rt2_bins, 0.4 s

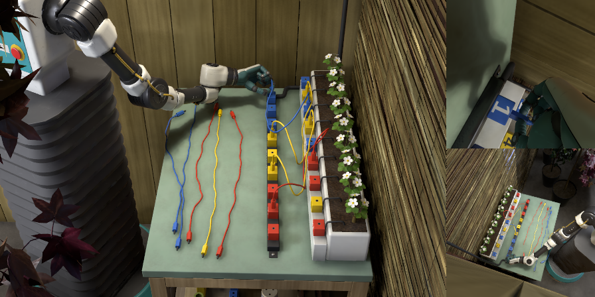R 535 -472 68, -1 -96 -29, 100 0 -1, 0, tips 17 38 106, 18 59 109, 6 45 63, -11 43 56, -22 42 51. Base. Camera -976 -1198 1242, 65 40 -65, 50 -86 -4

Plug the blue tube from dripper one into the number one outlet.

0 127 129 126 126 127 128 254 127 128 129 128 128 128 128 128 128 128 128 128 128 128 128 128 128 128
